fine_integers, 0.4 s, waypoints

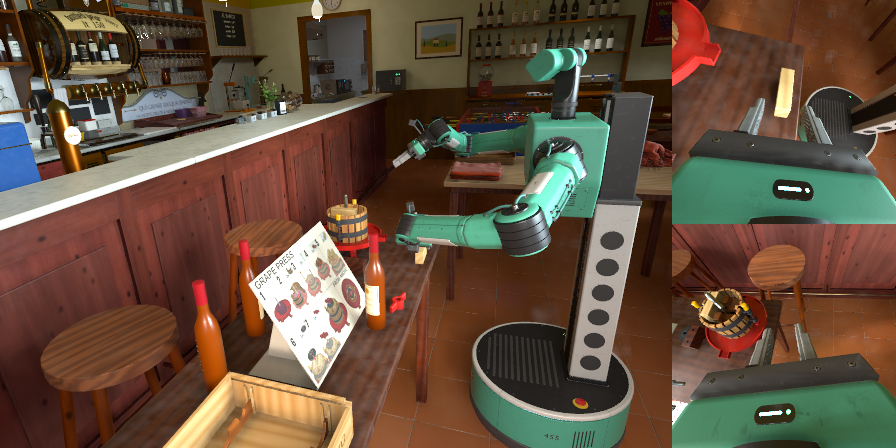R 628 -100 283, 79 21 -58, 25 -97 0, 33. L 476 254 82, 2 -80 -60, -100 -2 0, 56. Base. Camera 247 1578 665, 34 -87 -35, -94 -35 -6
62800,-10006,28263,-26724,-3450,-13760,3256,47645,25380,8175,16839,-16493,8480,5634,0,0,0

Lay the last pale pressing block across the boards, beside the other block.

62791,-10009,28276,-26731,-3451,-13751,3256,47482,21881,5371,16816,-16572,8408,5634,-2,-2,-2
